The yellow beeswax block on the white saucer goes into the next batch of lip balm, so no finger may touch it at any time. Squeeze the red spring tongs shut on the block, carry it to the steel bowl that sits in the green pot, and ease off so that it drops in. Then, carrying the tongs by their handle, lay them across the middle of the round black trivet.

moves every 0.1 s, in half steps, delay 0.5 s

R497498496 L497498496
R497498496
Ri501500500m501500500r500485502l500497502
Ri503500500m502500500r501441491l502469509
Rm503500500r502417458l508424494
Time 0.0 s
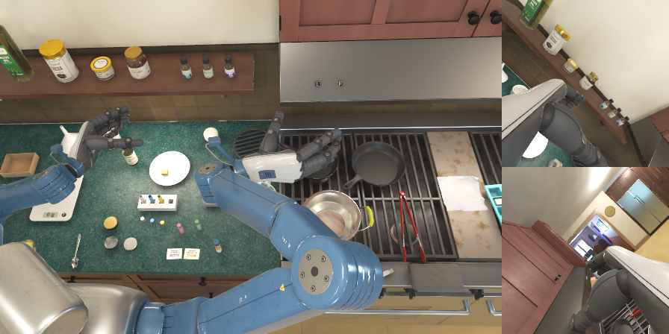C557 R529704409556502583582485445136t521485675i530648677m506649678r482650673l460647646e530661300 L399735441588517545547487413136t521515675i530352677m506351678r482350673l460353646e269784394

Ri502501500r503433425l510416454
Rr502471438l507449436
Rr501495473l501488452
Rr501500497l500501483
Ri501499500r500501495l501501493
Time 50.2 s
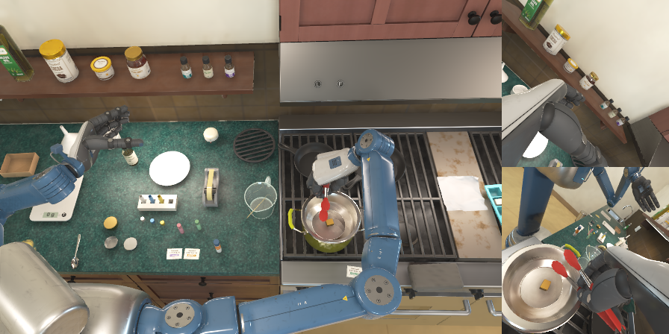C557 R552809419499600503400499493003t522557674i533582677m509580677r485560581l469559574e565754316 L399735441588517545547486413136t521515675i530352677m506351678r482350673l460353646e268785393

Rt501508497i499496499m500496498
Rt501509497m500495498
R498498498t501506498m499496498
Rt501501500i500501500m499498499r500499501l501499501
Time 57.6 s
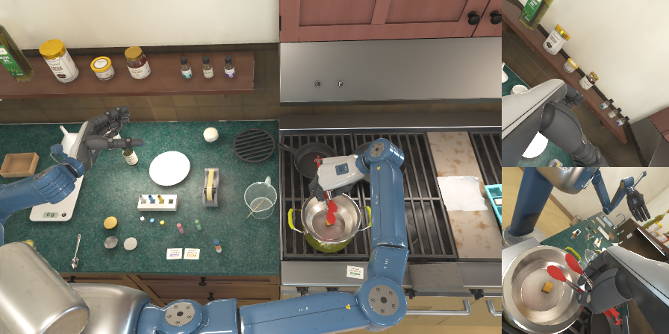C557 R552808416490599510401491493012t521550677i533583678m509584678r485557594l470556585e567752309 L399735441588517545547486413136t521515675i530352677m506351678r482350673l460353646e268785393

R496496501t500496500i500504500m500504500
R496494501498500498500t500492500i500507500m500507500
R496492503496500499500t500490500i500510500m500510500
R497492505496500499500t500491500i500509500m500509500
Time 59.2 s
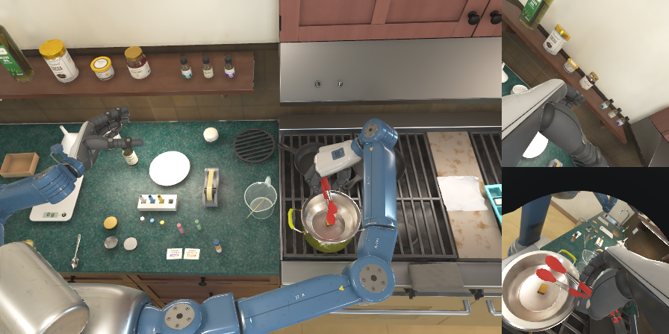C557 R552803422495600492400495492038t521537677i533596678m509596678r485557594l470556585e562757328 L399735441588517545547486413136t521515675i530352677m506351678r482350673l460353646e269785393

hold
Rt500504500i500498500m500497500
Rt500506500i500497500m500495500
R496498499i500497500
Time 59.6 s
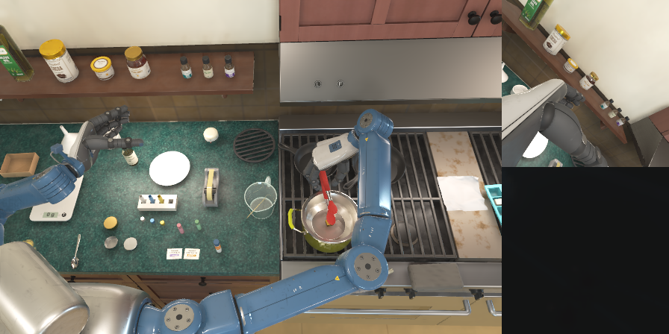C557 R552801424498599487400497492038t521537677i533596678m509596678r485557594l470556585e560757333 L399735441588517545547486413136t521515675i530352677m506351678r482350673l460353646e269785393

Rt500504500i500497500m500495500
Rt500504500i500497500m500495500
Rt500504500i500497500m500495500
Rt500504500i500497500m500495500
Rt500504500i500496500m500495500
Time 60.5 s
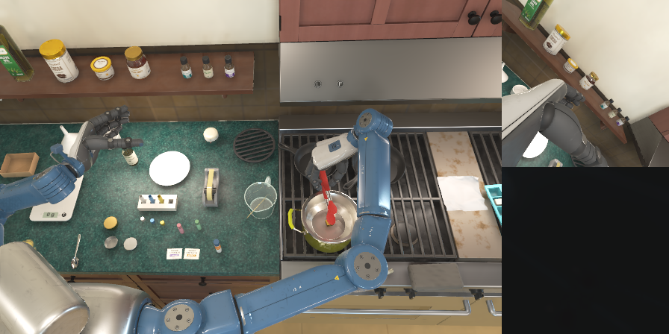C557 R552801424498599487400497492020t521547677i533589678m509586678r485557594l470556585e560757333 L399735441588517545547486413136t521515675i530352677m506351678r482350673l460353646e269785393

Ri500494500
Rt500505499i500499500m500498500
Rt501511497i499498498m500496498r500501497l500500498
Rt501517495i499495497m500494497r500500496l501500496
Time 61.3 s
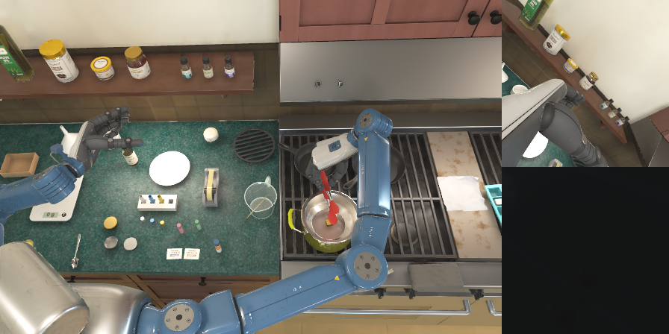C557 R551801424498599487400497492015t521548677i534583678m509584678r485557593l470556584e560757333 L399735441588517545547486413136t521515675i530352677m506351678r482350673l460353646e269785393

Rt502514496r500501496l500501497
hold
Rr500501496l500501497
hold
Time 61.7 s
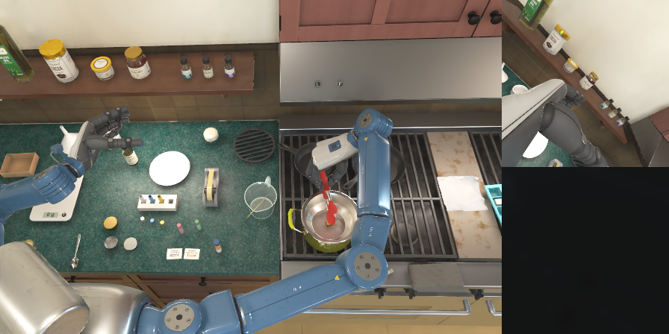C557 R551801424498599487400497492013t521549676i534583678m508584678r486557587l470557579e560757333 L399735441588517545547486413136t521515675i530352677m506351678r482350673l460353646e269785393

Rr500501497l500501497
hold
Rr499502498
hold
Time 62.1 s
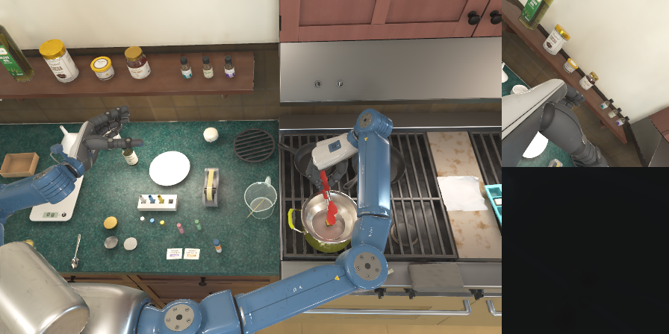C557 R551801424498599487400497492013t521549676i534583678m508584678r486558583l469558575e560757333 L399735441588517545547486413136t521515675i530352677m506351678r482350673l460353646e268785393

hold
R497490496
R497482496
R495476497500502502500
R490470500501504504500
R477462508500508510500
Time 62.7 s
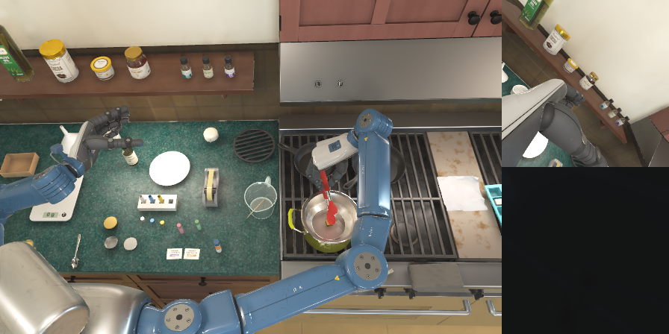C557 R551801424498599487400497492013t521549676i534583678m508584678r485560580l469559572e560757333 L399735441588517545547486413136t521515675i530352677m506351678r482350673l460353646e269785393

R462458516500512516500
R451466526501516520500
R446478529501518522500
R442488533502518524500
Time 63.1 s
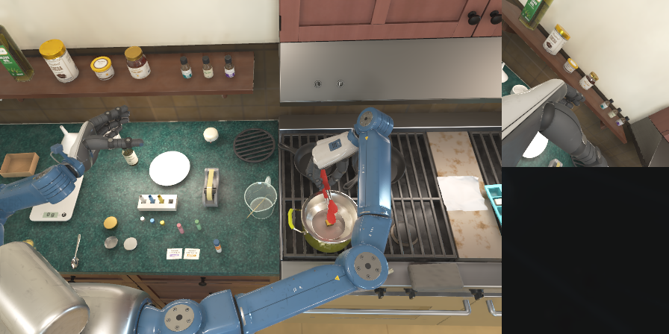C557 R551798424497599487400496493013t521549676i534583678m508584678r485560579l469559572e560757333 L399735441588517545547486413136t521515675i530352677m506351678r482350673l460353646e268785393

R443494535502520524500
R441500539504520524500
R440504542504522524500
R436508546503522522500
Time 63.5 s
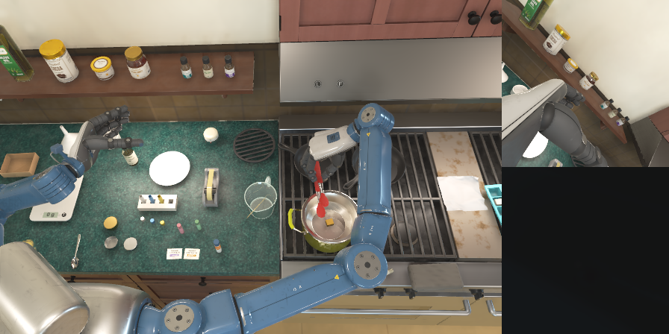C557 R542791429484598488401485503013t521549676i534583678m508584678r485560579l469559572e560757335 L399735441588517545547486413136t521515675i530352677m506351678r482350673l460353646e268785393

R437510552505524521500
R436512556507524519500
R438516560505524517500
R439516564504526516500
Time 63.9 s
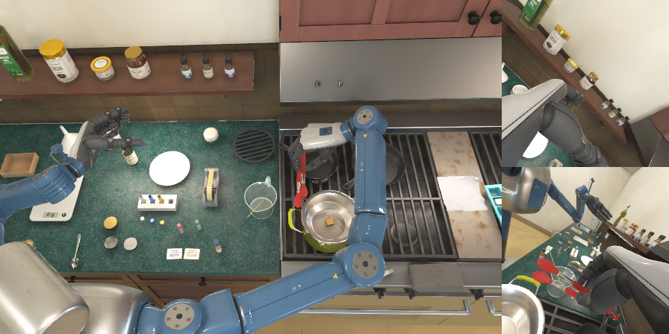C557 R529790437467594492406468516013t521549676i534583678m508584678r485560579l469559572e559761335 L399735441588517545547486413136t521515675i530352677m506351678r482350673l460353646e269785393

R439518566506526513500
R442518568505524509500
R444520569505522507500i498492497m500495498r500501500
R444524571505520505500
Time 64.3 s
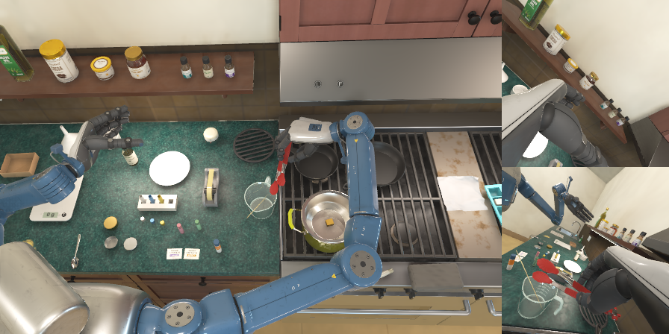C557 R515793450454589500416456530013t521549676i534583678m508584678r485560579l469559572e558765337 L399735441588517545547486413136t521515675i530352677m506351678r482350673l460353646e269785393

R448530571504518501500
R450534570502518500500
R454540570502516500500e467520548
R460548567504514499500
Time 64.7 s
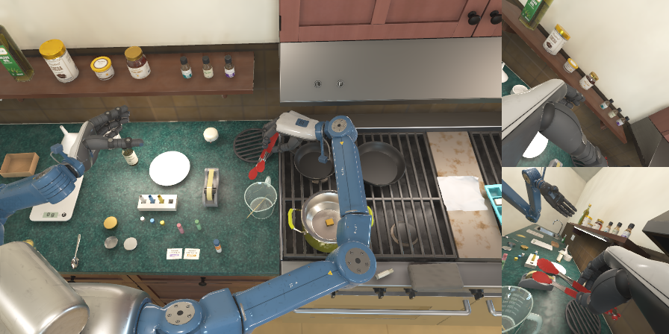C557 R502797465447584510426448543013t521549676i534583678m508584678r485560579l469559572e555770342 L399735441588517545547486413136t521515675i530352677m506351678r482350673l460353646e269785394

R465554564504512497500
R472562555502510498500
R481562545502508498500
R489556532502506498500
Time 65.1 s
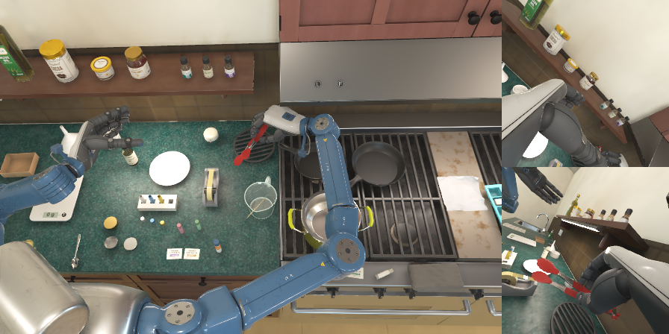C557 R492804481447583516432447551013t521549676i533582678m509584678r486561580l469559572e549775351 L399735441588517545547486413136t521515675i530352677m506351678r482350673l460353646e269785394

R495540519
R497520507504504497500
hold
hold
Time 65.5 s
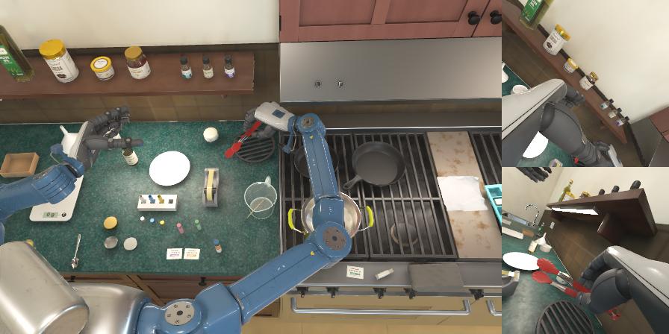C557 R485816495448583520436447556013t521549676i533582678m509584678r486561580l469559572e541780360 L399735442588517545547486413136t521515675i530352677m506351678r482350673l460353646e269785394

hold
R500498498500500500500
hold
R500502498
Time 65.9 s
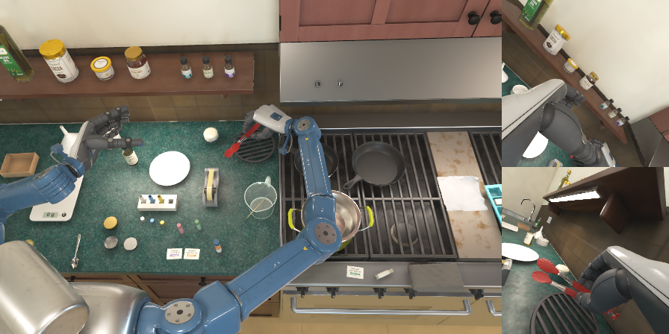C557 R484824499449583522437447557013t521549676i533582678m509584678r486561580l469559572e539783362 L399735442588517545547486413136t521515675i530352677m506351678r482350673l460353646e269785394

R499510494502500502500
R501520492
R501524492503500504500
R499522494
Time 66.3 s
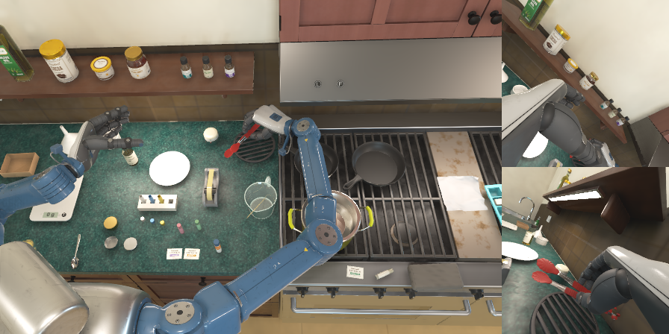C557 R485824499450584522437447557013t521549676i533582678m509584678r486561580l469559572e539783362 L399735441588517545547486413136t521515675i530352677m506351678r482350673l460353646e269785394

R497520496502500502500
R498512498
R497510496
R497506496
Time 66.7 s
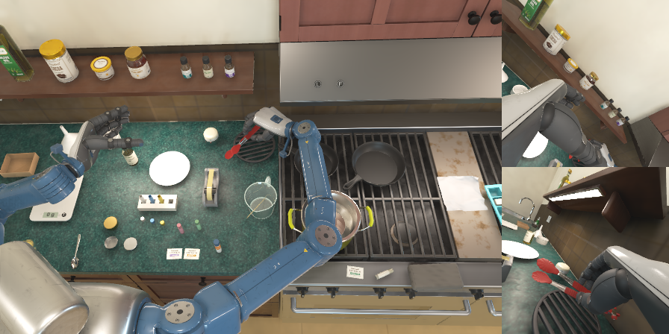C557 R485828498449583523437446556013t521549676i533582678m509584678r486561580l469559572e538786361 L399735441588517545547486413136t521515675i530352677m506351678r482350673l460353646e269785394

R497502496
hold
R498500498
hold
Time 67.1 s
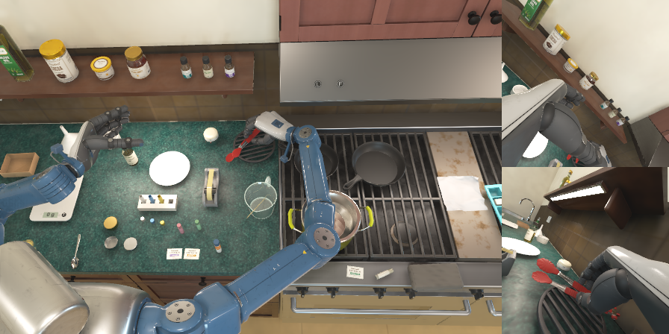C557 R485832498448582524438444555013t521549676i533582678m509584678r486561580l469559572e537788361 L399735441588517545547486413136t521515675i530352677m506351678r482350673l460353646e269785394

hold
hold
Rt501507498i499496499m500497499
Rt499500500i500499500m500499500
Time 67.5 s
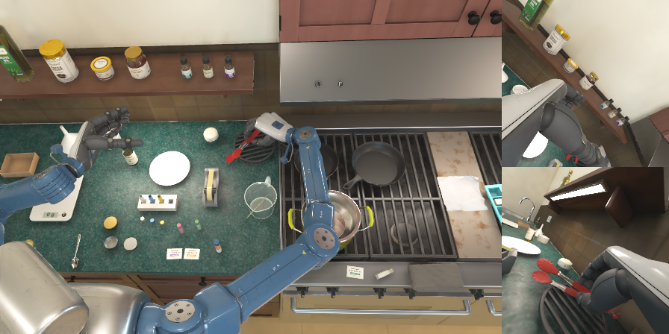C557 R485833498448582524438444555013t521549676i533582678m509584678r486561580l469559572e537789361 L399735441588517545547487413136t521515675i530352677m506351678r482350673l460353646e269785394

Rt500499500i500501500m500501500
hold
Rt500500499i500501500m500501500
Rt500499500i500502500m500501500
Rt500495500i500505500m500505500r500500501l500500501
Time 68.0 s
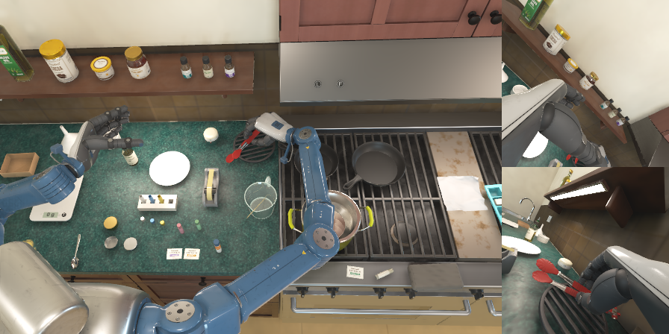C557 R485833498448582524438444555014t521548676i533583678m509584678r486561580l469559572e537789361 L399735441588517545547486413136t521515675i530352677m506351678r482350673l460353646e269785394

R497496496t500491500i500509500m500508500r500500504l500499502
Rt500490500i500511500m500511500r500499506l501497507
Rt500490500i500512500m500511500r500497510l501498504
Rt501490500i500512500m500511500l501498507
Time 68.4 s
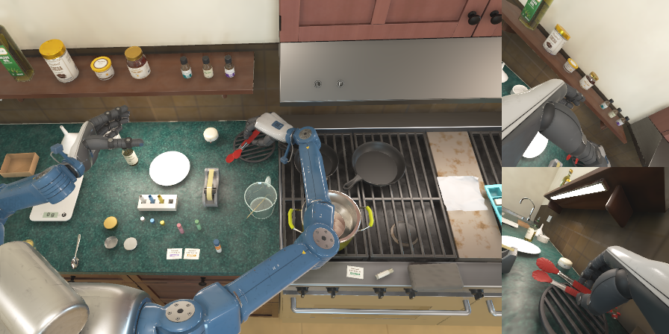C557 R485833498448582524438444555017t521546676i533584678m509586678r486561580l469559572e537789361 L399735441588517545547486413136t521515675i530352677m506351678r482350673l460353646e269785394

Rt501489500i500511500m500510500r500500503l501499506
Rt500487500i500511500m500510500r500500503
Rt500485500i500510500m500510500
Rt500488500l501500501
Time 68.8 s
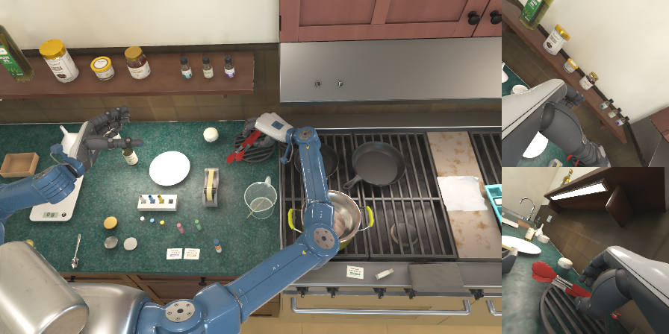C557 R485833498448582524438444555041t521535676i533597678m509598678r486559587l469557578e537789361 L399735441588517545547486413136t521515675i530352677m506351678r482350673l460353646e269785394

Rt501491500r500499501
hold
hold
Rt500496500
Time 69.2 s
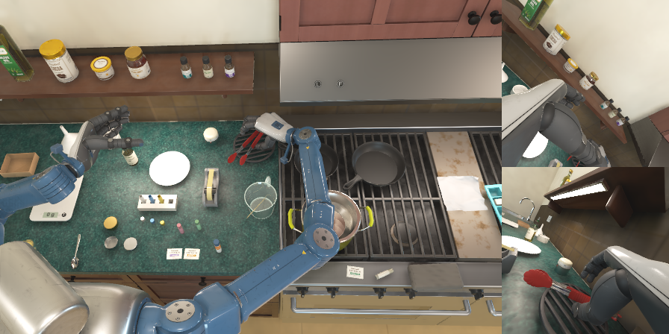C557 R485833498448582524438444555070t521520676i533611678m509611678r486558592l470556584e537789361 L399735441588517545547486413136t521515675i530352677m506351678r482350673l460353646e269785394

hold
Rt500497500
hold
Rt500498500
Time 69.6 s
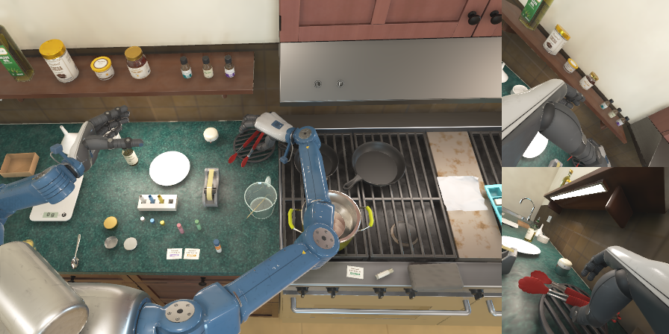C557 R485833498448582524438444555078t522515676i533614678m509614678r486557593l470555584e537788361 L399735441588517545547486413136t521515675i530352677m506351678r482350673l460353646e269785394

hold
hold
Rt499499501
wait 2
R497498496t499499500
R499496496
hold
R501492496
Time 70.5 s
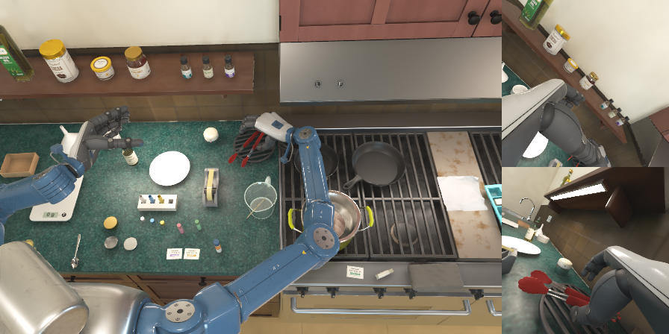C557 R485833498448582524438444555077t522516677i533614678m509614678r486557593l470555584e537788361 L399735441588517545547486413136t521515675i530352677m506351678r482350673l460353646e269785394

R503490495
R503488495t500501500
R503486495t500502500
R505482493
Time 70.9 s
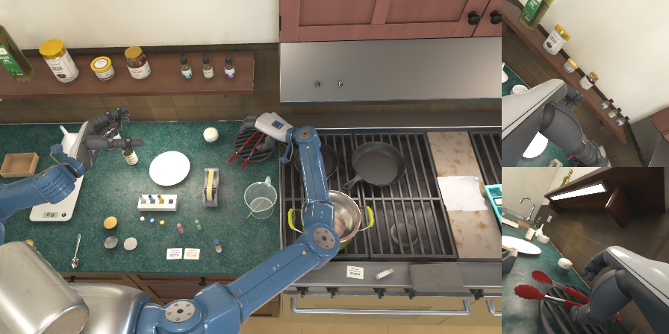C557 R485833498448582524438444555077t521516677i533614678m509614678r486557593l470555584e537788361 L399735441588517545547486413136t521515675i530352677m506351678r482350673l460353646e269785394

R509480493
R511476490
R513472490
R515470490
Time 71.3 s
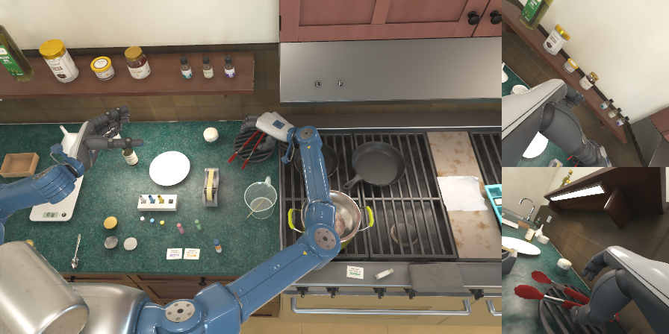C557 R486831498448582524438444555077t521516677i533614678m509614678r486557593l470555584e538787360 L399735441588517545547486413136t521515675i530352677m506351678r482350673l460353646e269785394

R511476492
hold
hold
hold
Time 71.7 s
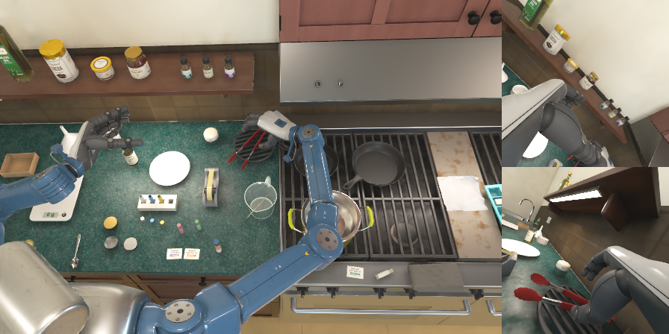C557 R489827496448582524438444555076t521517677i533614678m509614678r486557593l470555584e540785358 L399735441588517545547486413136t521515675i530352677m506351678r482350673l460353646e269785394

hold
R502474488500502500500t500499500i500502500m500502500
R505452479500504500500t500495500i500506500m500506500
R507432465500506500500t500492500i500509500m500509500
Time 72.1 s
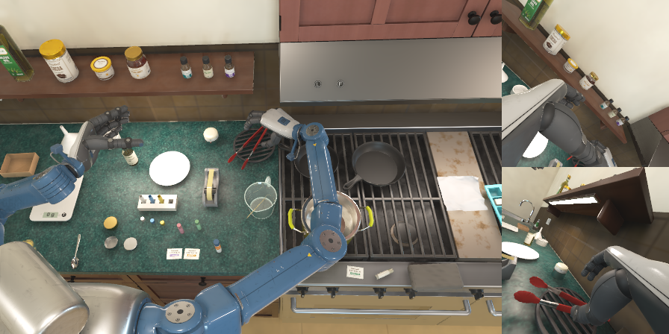C557 R491824495448582524438444555076t521517677i533614678m509614678r486557593l470555584e541784358 L399735441588517545547486413136t521515675i530352677m506351678r482350673l460353646e269785394

R503426453500506500500t500489500i500510500m500510500
R499424443502508500500t500489500i500510500m500511500
R496430438502506500500t501489500i500511500m500511500
R496436432500506500500t501490500i500510500m500510500
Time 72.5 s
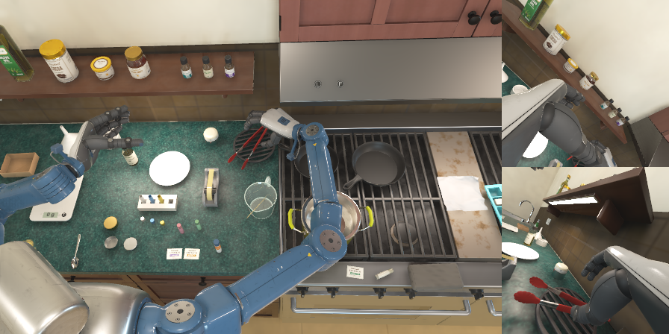C557 R492821494448582524439444556077t521517677i533616678m509616678r486557593l470555584e544782355 L399735442588517545547486413136t521515675i530352677m506351678r482350673l460353646e269785394

R495442430500506502500
R493450426500506502500
R492458424500504502500
R494468436498504502500
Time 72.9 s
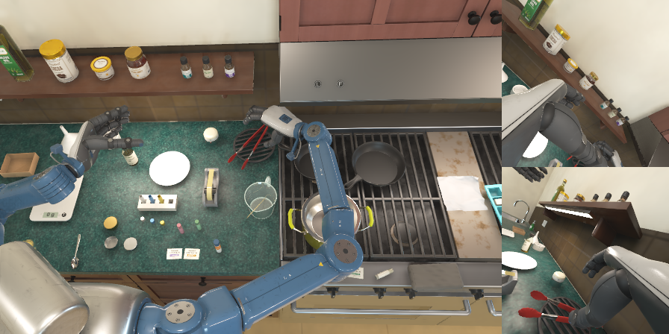C557 R492807484450582528442445559104t521504677i533629678m509629678r486557594l470555584e554774341 L399735441588517545547487413136t521515675i530352677m506351678r482350673l460353646e269785394

R495482452
R496492474
R497496492500498500500
hold
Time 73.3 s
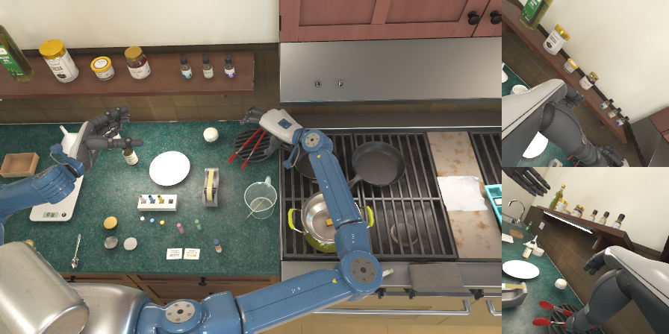C557 R492796470452582531445444562120t522496677i533637678m509637678r486557594l470555584e562764325 L399735441588517545547486413136t521515675i530352677m506351678r482350673l460353646e269785393

hold
hold
hold
hold
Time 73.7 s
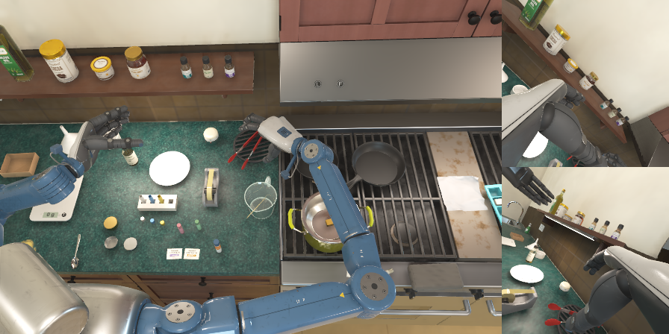C557 R491793461452582531447444563120t522496677i533637678m509637678r486557593l470555584e564761319 L399735441588517545547487413136t521515675i530352677m506351678r482350673l460353646e269785393

hold
hold
hold
hold
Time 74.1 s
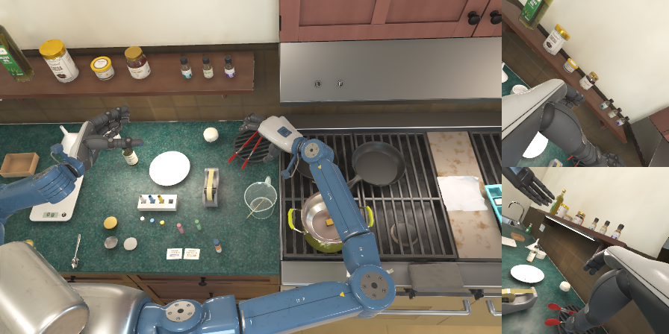C557 R491793462452582531446444563120t522496677i533637678m509637678r486557593l470555584e564761319 L399735441588517545547486413136t521515675i530352677m506351678r482350673l460353646e269785394

hold
hold
hold
hold
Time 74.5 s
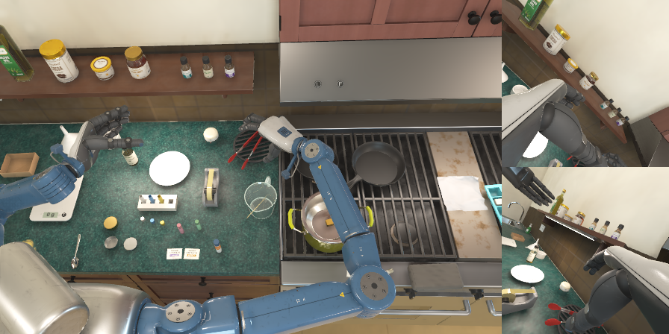C557 R491793462452582531446444563120t522496677i533637678m509637678r486557593l470555584e564761319 L399735441588517545547486413136t521515675i530352677m506351678r482350673l460353646e269785394

hold
hold
hold
hold
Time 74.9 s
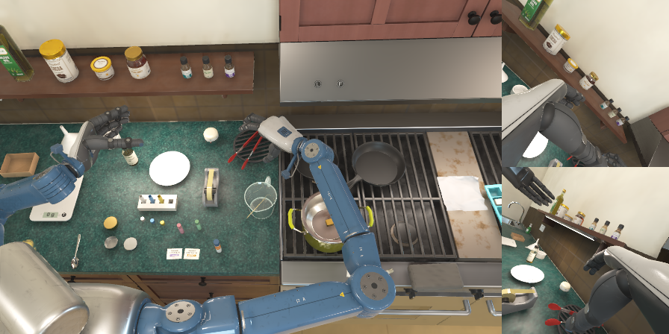C557 R491793461452582531446444563120t522496677i533637678m509637678r486557593l470555584e564761319 L399735441588517545547486413136t521515675i530352677m506351678r482350673l460353646e269785394

done
